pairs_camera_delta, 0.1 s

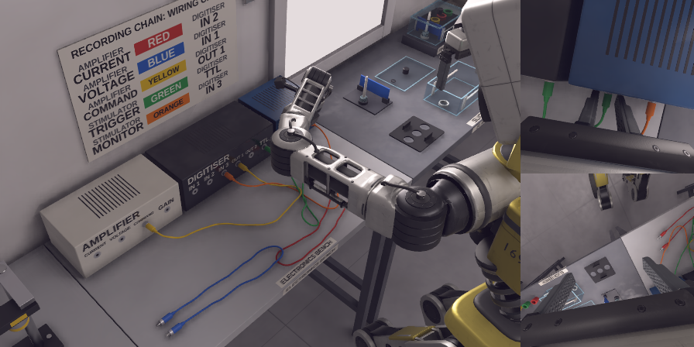R 462 -223 1305, 0 73 69, -88 33 -35, 110. L 87 -117 1551, -24 51 82, 72 -48 51, 27. Base. Camera 1821, 0 -73 -69

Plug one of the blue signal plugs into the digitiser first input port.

R: position x=+0 y=+0 z=+0 | L: position x=+2 y=-2 z=-4 rotation rx=-0.1 ry=+0.0 rz=+0.0 | base forward=+0 left=+0 turn_left=+0.0
